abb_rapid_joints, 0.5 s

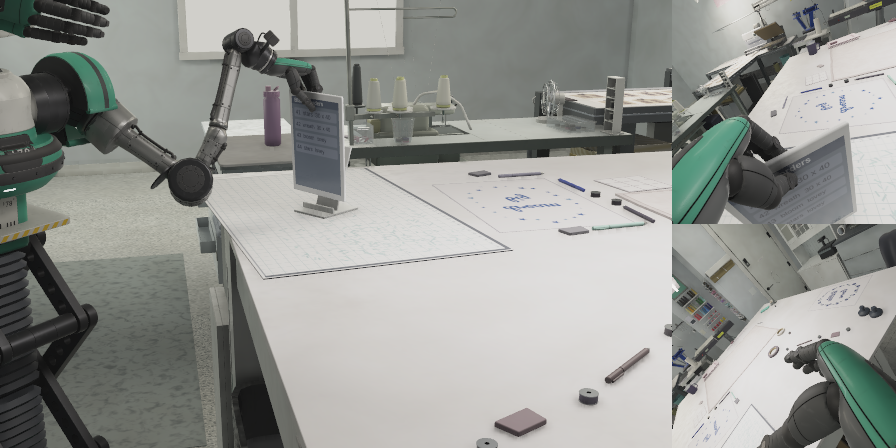R joints 79 58 -26 112 -92 66 -85, 473 -137 1416, 18 95 -26, 98 -20 -8, 96, tips 15 -12 123, 21 106 124, 4 106 125, -13 107 122, -28 104 102. L joints 50 16 45 120 -22 -103 4, 366 608 1183, 38 15 -91, -28 -92 -27, 0, tips 16 -39 123, 22 -55 126, 5 -53 125, -12 -51 121, -26 -51 109. Torso joints 301. Camera 1470 -989 1446, -53 81 -27, 84 55 -1
T_ROB_R: MoveAbsJ [79.2,57.6,-26.2,112.3,-91.9,66.4,-84.7], vmax, fine, tool0;
T_ROB_R: g_MoveTo 96.0;
T_ROB_R: Set_thumb [15.0,-12.1,123.0];
T_ROB_R: Set_index [21.1,105.7,124.2];
T_ROB_R: Set_middle [4.0,106.3,125.3];
T_ROB_R: Set_ring [-12.5,106.7,121.6];
T_ROB_R: Set_little [-28.1,104.4,102.2];
T_ROB_L: MoveAbsJ [49.7,15.7,45.5,120.5,-22.4,-102.5,3.7], vmax, fine, tool0;
T_ROB_L: g_MoveTo 0.0;
T_ROB_L: Set_thumb [16.1,-39.0,123.5];
T_ROB_L: Set_index [21.6,-55.0,126.5];
T_ROB_L: Set_middle [4.9,-53.1,124.9];
T_ROB_L: Set_ring [-12.4,-51.4,121.3];
T_ROB_L: Set_little [-25.9,-50.8,108.9];
Set_torso [300.9];

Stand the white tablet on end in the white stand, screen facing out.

T_ROB_R: MoveAbsJ [79.1,57.8,-26.1,112.4,-91.8,66.3,-84.7], vmax, fine, tool0;
T_ROB_R: Set_thumb [14.9,-12.0,123.1];
T_ROB_R: Set_index [21.1,105.6,124.3];
T_ROB_R: Set_ring [-12.6,106.7,121.6];
T_ROB_L: MoveAbsJ [49.1,15.1,48.0,119.9,-20.0,-100.6,2.8], vmax, fine, tool0;
T_ROB_L: Set_thumb [17.3,-78.1,100.4];
T_ROB_L: Set_index [18.3,-24.7,110.0];
T_ROB_L: Set_middle [4.8,-42.8,118.7];
T_ROB_L: Set_ring [-11.8,-48.4,119.9];
T_ROB_L: Set_little [-24.9,-49.9,108.5];
